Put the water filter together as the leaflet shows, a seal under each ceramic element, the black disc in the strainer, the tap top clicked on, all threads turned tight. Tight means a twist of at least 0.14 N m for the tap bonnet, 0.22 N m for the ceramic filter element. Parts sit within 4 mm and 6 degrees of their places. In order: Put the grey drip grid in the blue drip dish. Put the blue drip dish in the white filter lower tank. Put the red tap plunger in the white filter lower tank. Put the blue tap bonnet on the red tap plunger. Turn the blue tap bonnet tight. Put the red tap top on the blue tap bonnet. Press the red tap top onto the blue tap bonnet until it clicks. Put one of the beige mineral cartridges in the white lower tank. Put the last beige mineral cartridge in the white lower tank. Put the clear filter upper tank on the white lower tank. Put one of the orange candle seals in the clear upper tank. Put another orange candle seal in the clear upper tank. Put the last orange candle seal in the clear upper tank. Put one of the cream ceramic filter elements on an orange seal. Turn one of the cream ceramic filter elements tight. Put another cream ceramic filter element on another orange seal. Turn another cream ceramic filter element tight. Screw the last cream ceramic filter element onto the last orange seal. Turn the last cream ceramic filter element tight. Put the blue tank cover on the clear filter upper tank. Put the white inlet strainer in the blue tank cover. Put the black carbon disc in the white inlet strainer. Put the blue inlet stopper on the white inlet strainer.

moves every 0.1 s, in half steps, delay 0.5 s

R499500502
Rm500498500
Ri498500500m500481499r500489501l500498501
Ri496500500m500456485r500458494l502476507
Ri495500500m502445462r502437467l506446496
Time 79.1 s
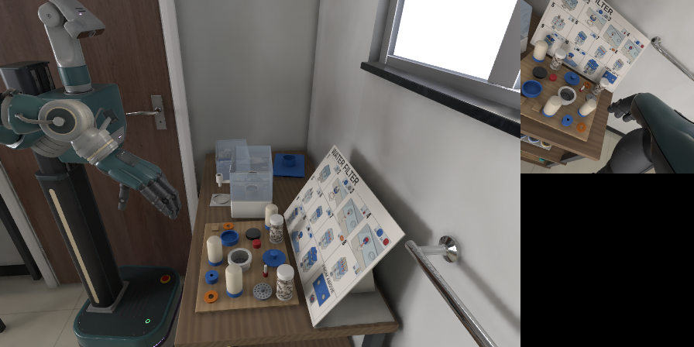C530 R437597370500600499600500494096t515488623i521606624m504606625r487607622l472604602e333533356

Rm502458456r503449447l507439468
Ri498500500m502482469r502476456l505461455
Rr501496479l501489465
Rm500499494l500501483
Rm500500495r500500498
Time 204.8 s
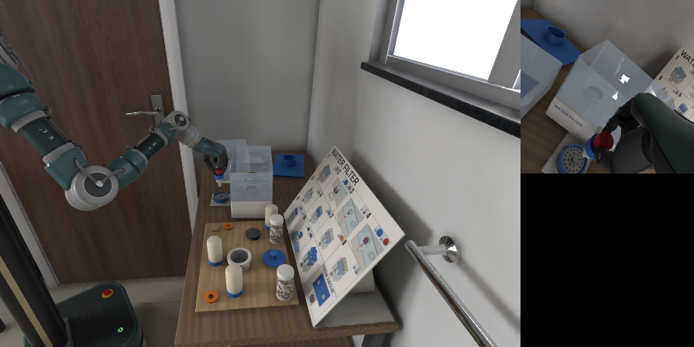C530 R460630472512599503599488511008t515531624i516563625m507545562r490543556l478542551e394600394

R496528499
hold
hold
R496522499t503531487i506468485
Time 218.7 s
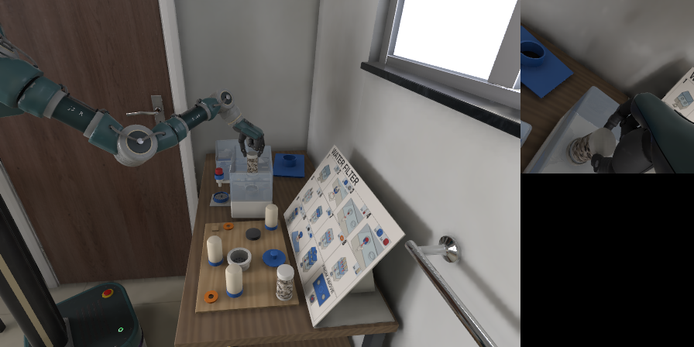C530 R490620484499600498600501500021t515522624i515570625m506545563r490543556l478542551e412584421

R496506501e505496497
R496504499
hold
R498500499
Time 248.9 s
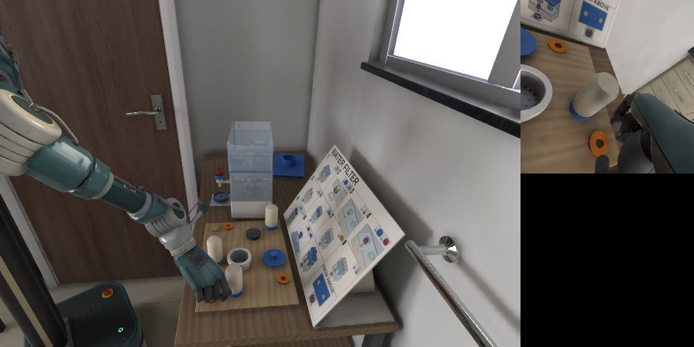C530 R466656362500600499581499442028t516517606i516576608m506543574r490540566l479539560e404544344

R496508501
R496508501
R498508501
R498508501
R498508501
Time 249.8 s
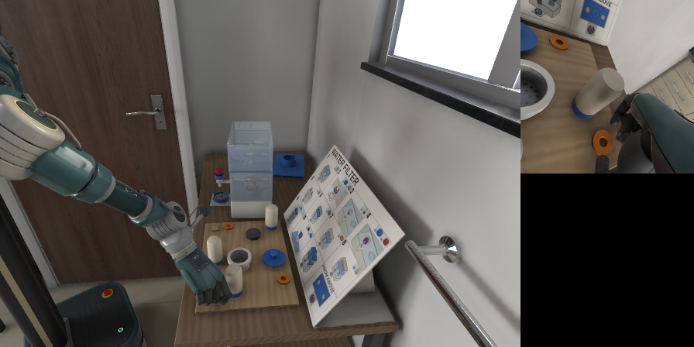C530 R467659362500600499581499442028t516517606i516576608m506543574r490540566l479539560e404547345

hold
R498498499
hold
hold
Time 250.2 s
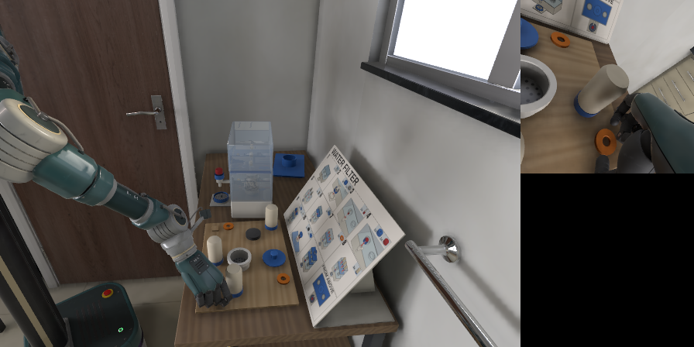C530 R467661362500600499581499442028t516517606i516576607m506543574r490540566l479539560e404549345

R498498501
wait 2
Rt501505500i500495500
Rt502511500i501489500
Rt502511500i502488500
Rt501508500i501495500
Rt499498500i500500499
Rt499497498i500497498m500500498r500500498l500500498
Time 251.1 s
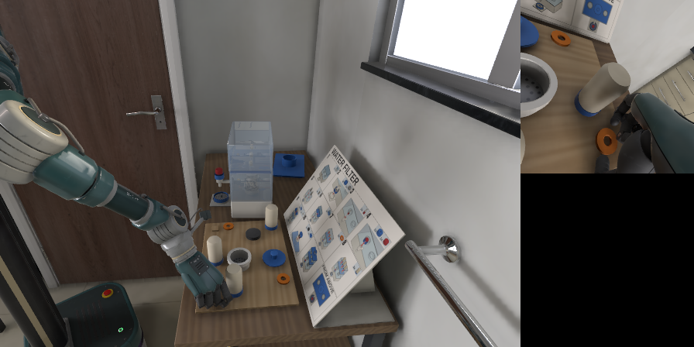C530 R467661362501600499581499442026t516518606i516575607m506543574r490540566l479539560e404549345

Rt499497498m500500497r500500497l501500497
Rt501502499i501495499m500500497
R496500499m500500497r500500497l501501497
Rm500500497r500500497
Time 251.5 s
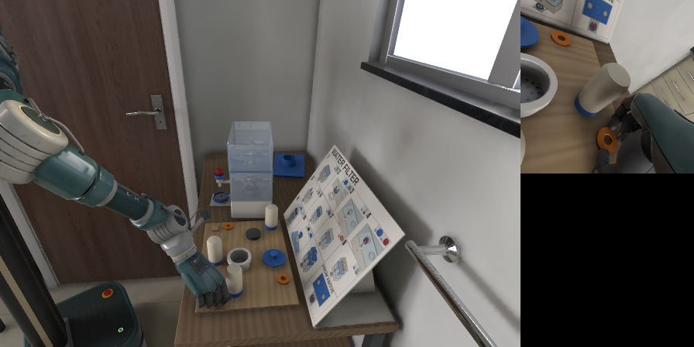C530 R467661362501600499581499442016t517525607i517569608m506543574r490540566l479539560e404549345

R498502499m500500497l500500498
Ri500496499m500500497r500500497l500500498
Rm500500497l500500498
hold
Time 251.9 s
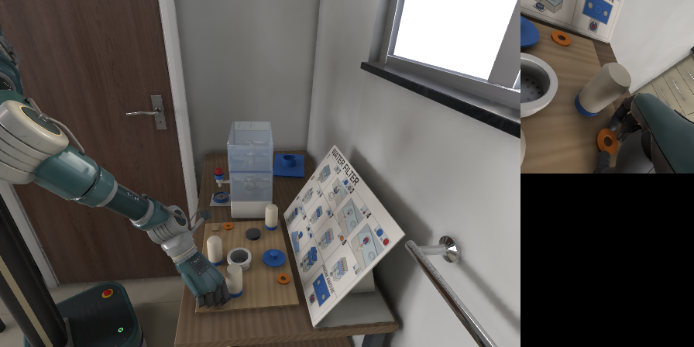C530 R467661362501600499581499442017t517523606i518567607m506544571r490540563l479539556e404549345

Rm500501498r500501499l500501499
hold
hold
R498494501m500500499r499501499
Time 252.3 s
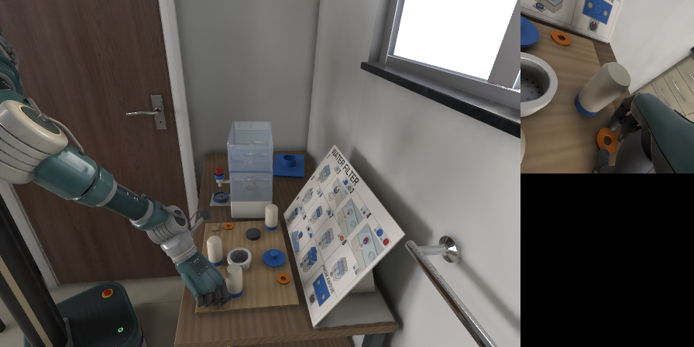C530 R467661362501600499581499442016t517524606i517567607m506544566r490540559l479540553e404549345

R498486501
R498478499
R498470501
R498450501
R500430508
R506410531500496500500
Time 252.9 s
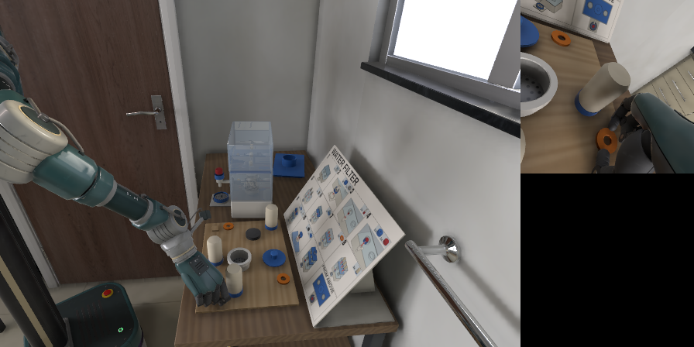C530 R467661362500600499581499442017t518524607i517567608m506545565r490541558l479541553e404548345

R510402559500494500500
R513400577500492500500
R517404586500490500500
R518406589500490500500
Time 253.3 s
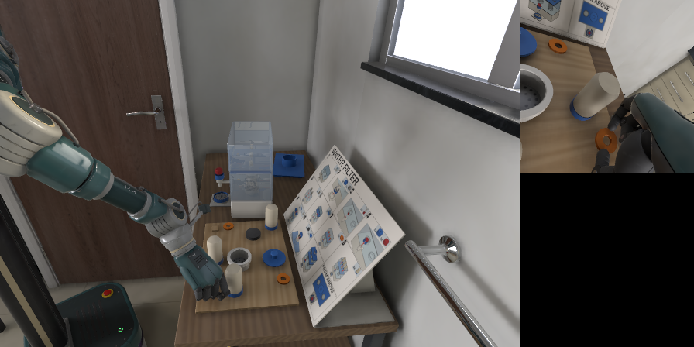C530 R467650362501600498581499442017t518524607i517567608m506544564r490541558l478541553e403540343

R516406588502490501500
R516406588502490501500
R516406588500490500500
R517410592500490500500
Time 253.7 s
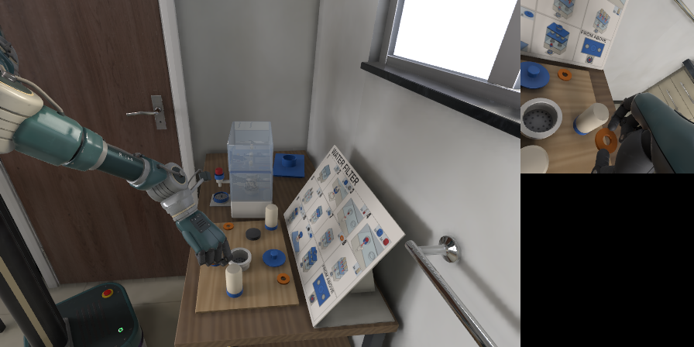C530 R469632375501600499584498446017t518524607i517567608m506544564r490541558l478541553e403533341

R520416597500490500500
R520426604500490500500
R521434608500488500500e550548571
R523448615500486500500e554544587
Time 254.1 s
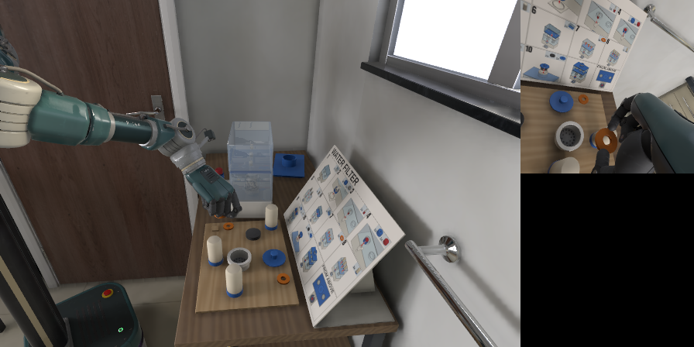C530 R474610396501600499588499452017t518524607i517567608m506544564r490541558l478541553e405536344

R523460621500486500500e553540597
R522476625500488500500
R524484626501488498500t499502499r500501499
R524494626501486498500
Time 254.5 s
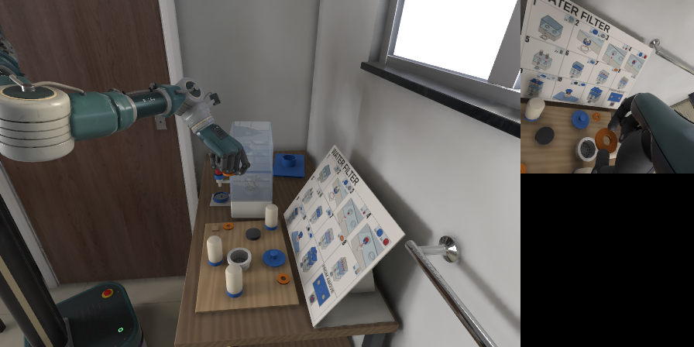C530 R478596415501600499591499458017t518524607i517567608m506544564r490541558l478541553e414546355

R522498623501486498500
R522506617501486498500
R520516604501488498500
R511538564e502510557
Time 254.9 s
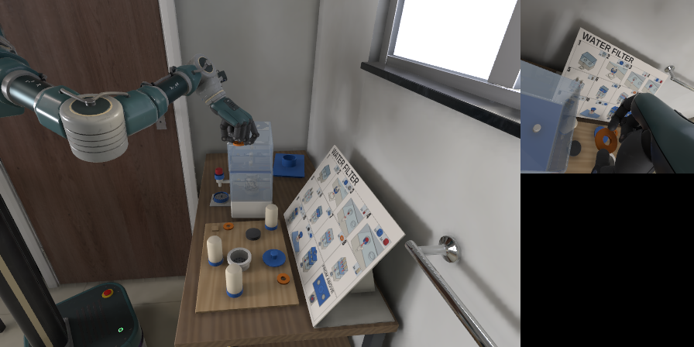C530 R483589440500600499594500467017t518524607i517567608m506544564r490541558l478541553e424554378

R502558523501498498500e495516517
R499564498
R497558497
R496554499
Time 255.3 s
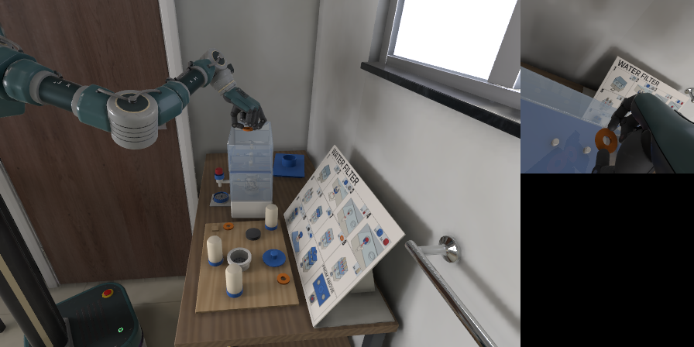C530 R489589466500600499597500477017t517524607i517567608m506544564r490542557l478541553e429557400

R496554501
R496546501
R498532499
R496516499
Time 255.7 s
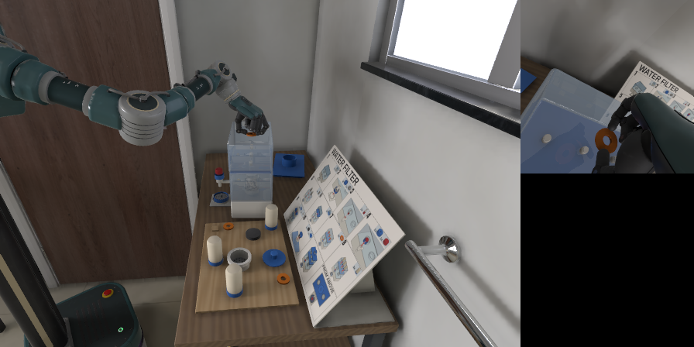C530 R490601471500600499598499479017t517524607i517567608m506544564r490542557l478541553e427560403

R496504499
hold
hold
R498498499505500497500
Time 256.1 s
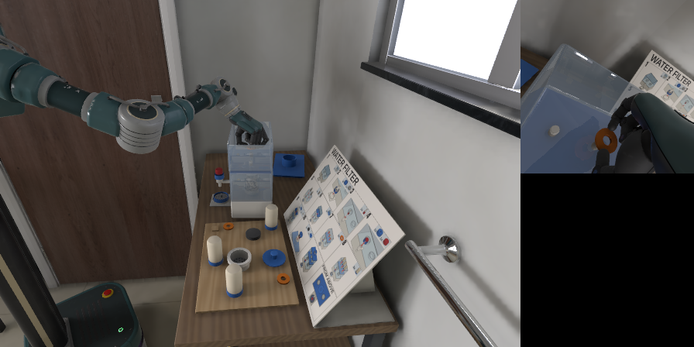C530 R490612472501600499598499479017t517524607i517567608m506544564r490542557l478541553e426564403

R496500499514500494500
R496502499514500494500
R496506499507500496500
R498506501502500499500
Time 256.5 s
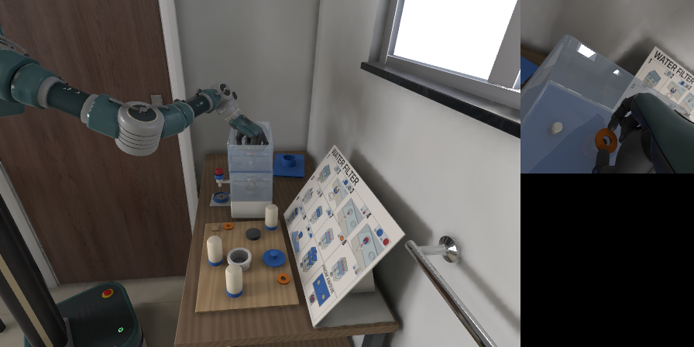C530 R490613471501600499598499479017t517524607i517567608m506544564r490542557l478541553e425565403

R498508501
R498498501
hold
R498498499
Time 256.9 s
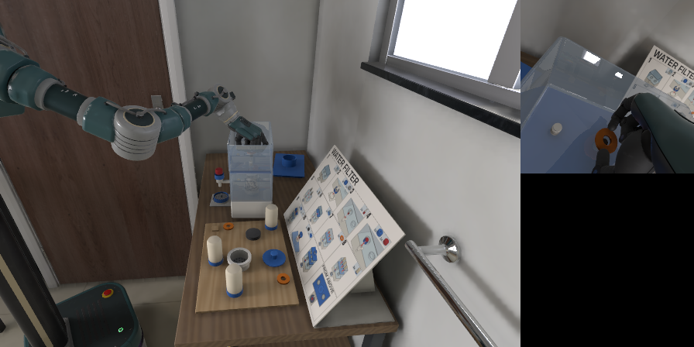C530 R490613471504600507598497479017t517524607i517567608m506544564r490542557l478541553e424566399

hold
hold
hold
hold
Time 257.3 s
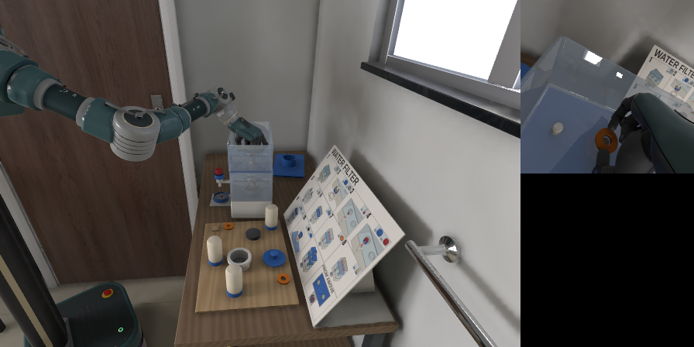C530 R490614472504600507598498479017t517524607i517567608m506544564r490542557l478541553e424566399

hold
R496502501
R496504501
R498508499
R498498501
R498498499
hold
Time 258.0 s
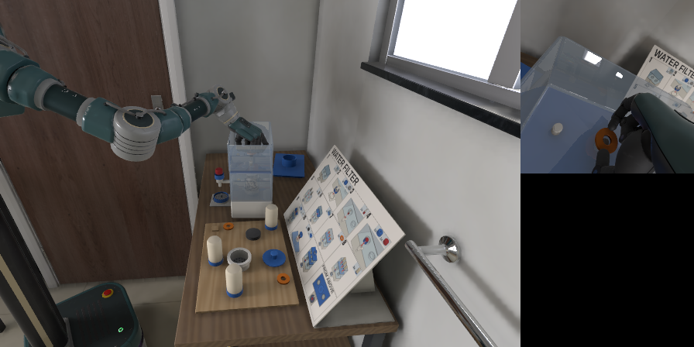C530 R490614472504600507598498479017t517524607i517567608m506544564r490542557l478541553e424566399

hold
hold
hold
Rt498501499i501494498
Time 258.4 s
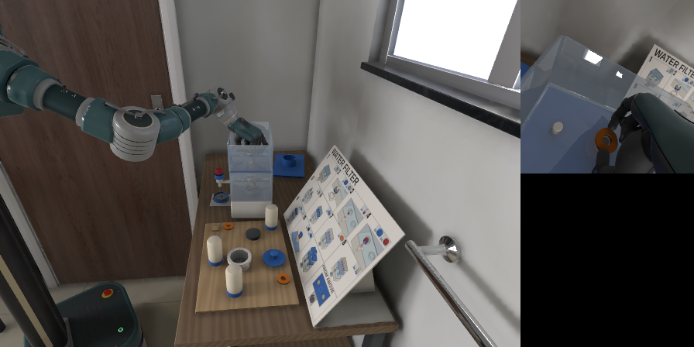C530 R490614472504600507598498479017t517524607i517567608m506544564r490542557l478541553e424567399

hold
R496500501
R496502501
R496506501
R498508501
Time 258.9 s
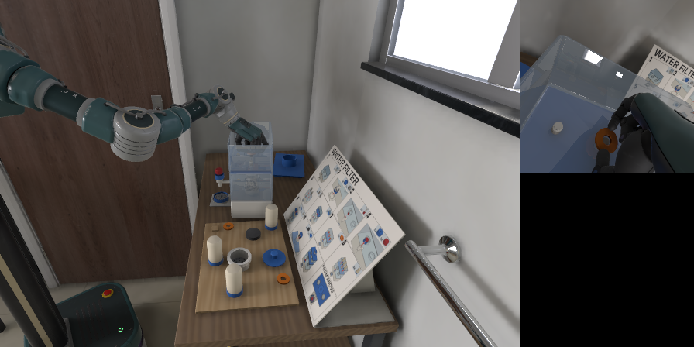C530 R490614472504600507598498479017t517524607i517567608m506544564r490542557l478541553e424567399

R498508499
R498506499
R496506499
R496504501
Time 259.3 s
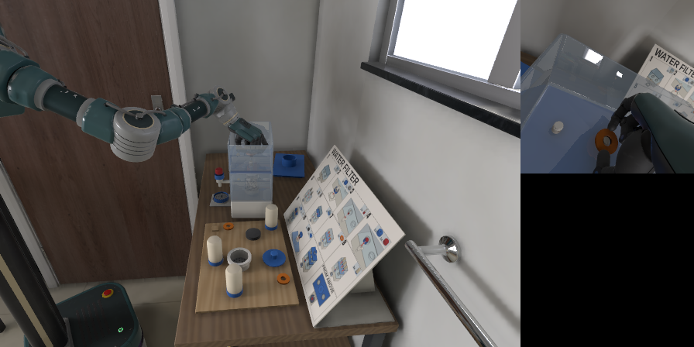C530 R489615472504600507598498479017t516523607i517567608m506544564r490542557l478541553e424567399

hold
Rt501502498i501495498
hold
Ri501496498
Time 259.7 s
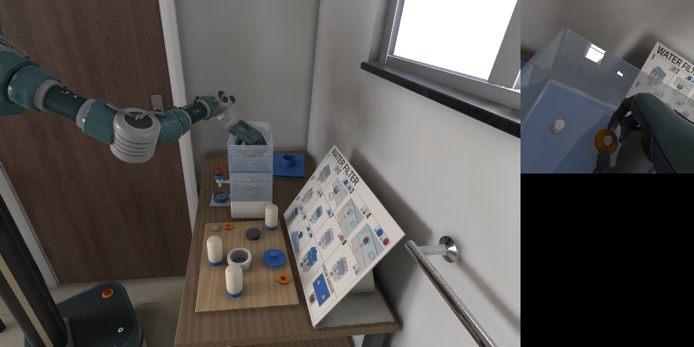C530 R490617472504600507598498479017t516523607i517567608m506544564r490542557l478541553e424568399

Rt499501499i500498499
R498498501500498500500t499500500i499500500
R498498501500496500500t499499500i500501500
Rt499498500i500502500
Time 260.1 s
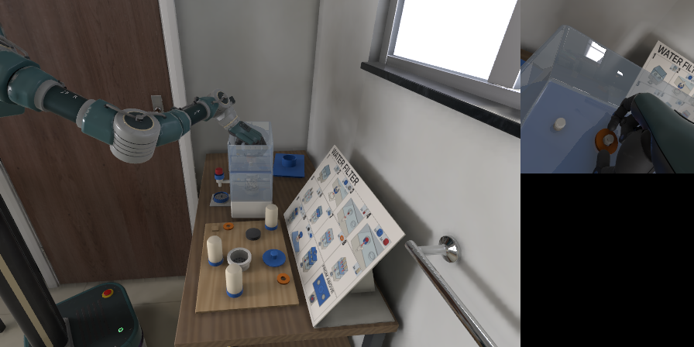C530 R489617472504600507598498479017t517523607i517567608m506544564r490542557l478541553e424568399

Rt499497500i499504500m500500501r500500501
Rt500497500i499506500m500499505r500500502l500500502
R498488499500502500500m500500506r500497504
R498474499500504500500m500500506r500498506l501497504
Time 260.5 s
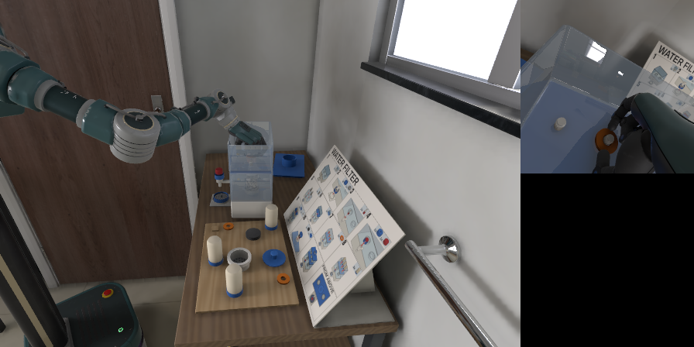C530 R490617472504600507598498481018t516523607i517567608m506544564r490542557l478541553e424568399

R498454499m500500505l501498504
R496442501t500501500r500501503
R498424501m500500502r500500502l500500502
R498406499t500499500i500501500m500500501r500500502l500500502
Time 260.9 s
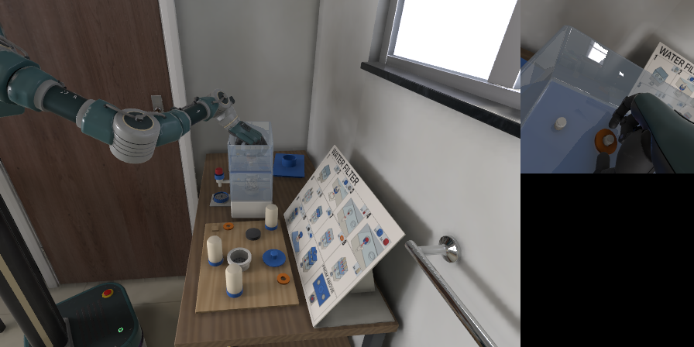C530 R490616472504600507598498480023t516520607i516573608m506544568r490541559l478541554e424568399

R500394492498500499500t500497500i500503500m500500501e516456494
R502392478496498499500e518450489
R510420443492492500500
R520462404487488502500
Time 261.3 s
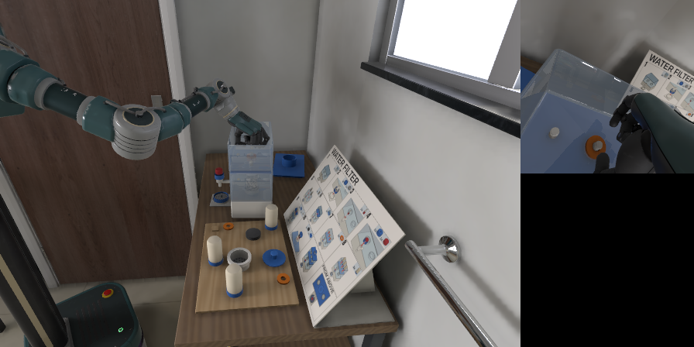C530 R490605472504600507598498479024t516520607i516574608m506544573r490540564l479539558e425564399

R527492379485486502500
R526502374483484501500
R526510376483484501500
R524522382483484501500
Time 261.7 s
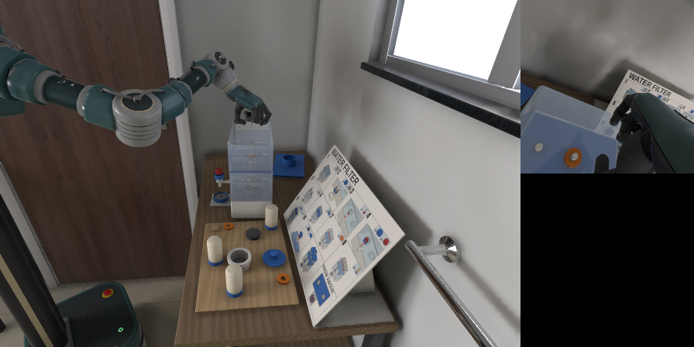C530 R492584463504600503598496482028t516517607i516577608m506544574r490540566l478539559e428555395

R523542386485486500500e471480427
R523558392485486500500
R521574400487488500500
R517588411487488500500
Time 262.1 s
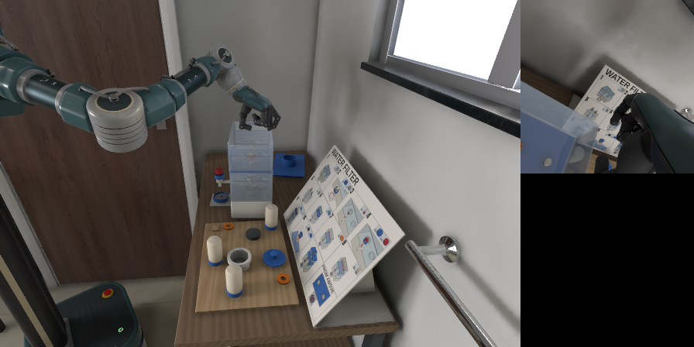C530 R498585436503600491600497494028t516517607i516577608m506544574r490540566l478539559e425551376

R515596419490490499500
R514600423490490499500
R514602425490490499500
R513602427490490499500
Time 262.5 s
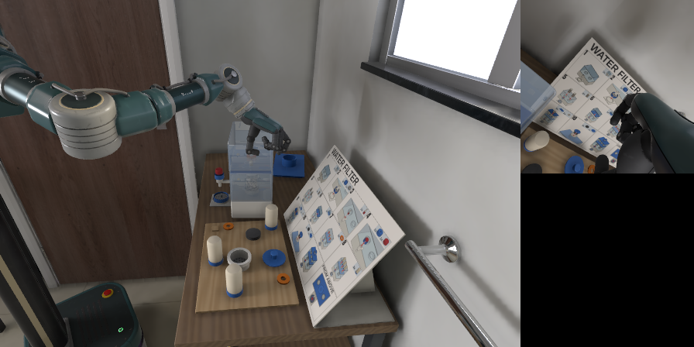C530 R503596416503598483600497503028t516517607i516577608m506544574r490540566l478539560e419548363

R515602427490492499500
R515602425490492499500
R511596432492492500500
R509586440492492498500e505536533
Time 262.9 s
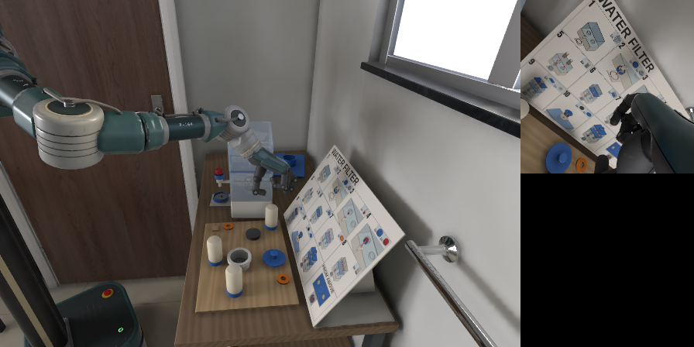C530 R507620396505596474599498512028t516517607i516577608m506544574r490540566l478539560e415551359

R506572458494494498500
R503558476496496499500
R499548489
R497536497
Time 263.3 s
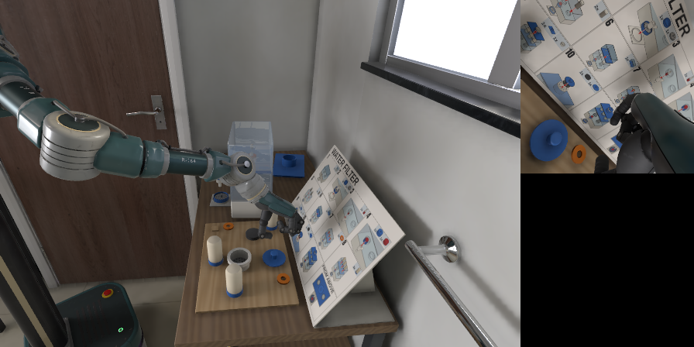C530 R511641381506595468598500519028t516517607i516577608m506544574r490540566l478539560e415559362

R496520501
hold
hold
hold
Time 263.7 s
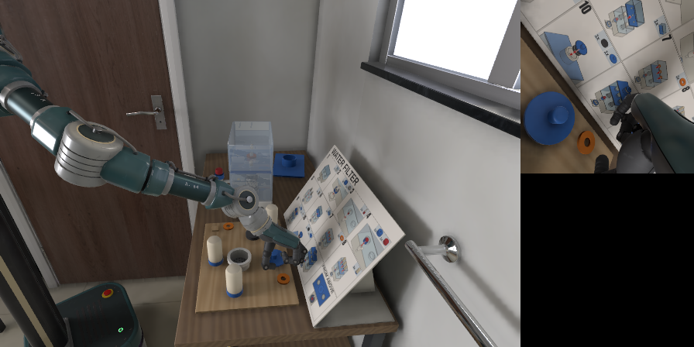C530 R512653376507594466598500521028t516517607i516577608m506544574r490540566l478539560e415565369

hold
hold
hold
hold
hold
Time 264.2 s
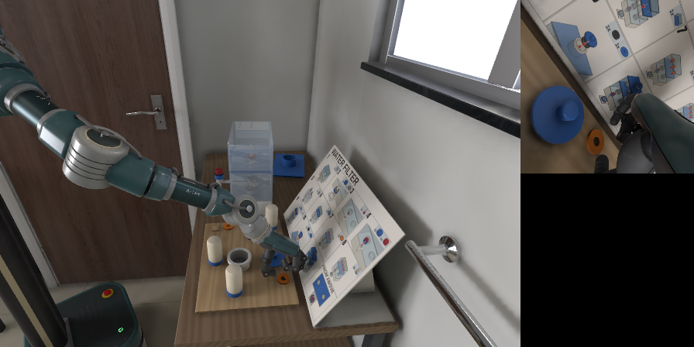C530 R513656376507594466598500521028t516517607i516577608m506544574r490540566l478539560e416567371

R493502502
R493506502
R495508503
R496508501
R495508503
R494508500
R496506501
R496506501
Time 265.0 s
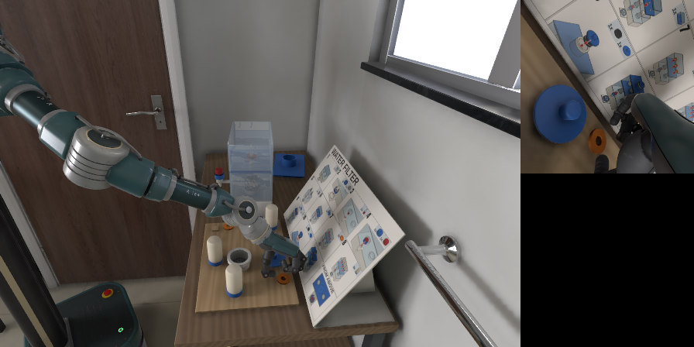C530 R512657376507594466598500521028t516517607i516577608m506544574r490540566l478539560e416568372

R495508503
R493506502
hold
R494496500
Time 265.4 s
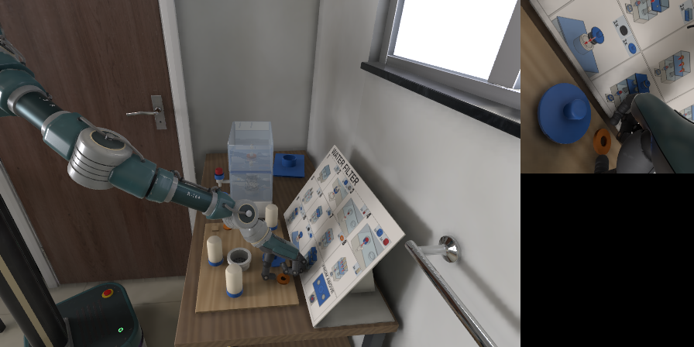C530 R513660376507594466598500521028t516517607i516577608m506544574r490540566l478539560e416570374

hold
hold
hold
hold
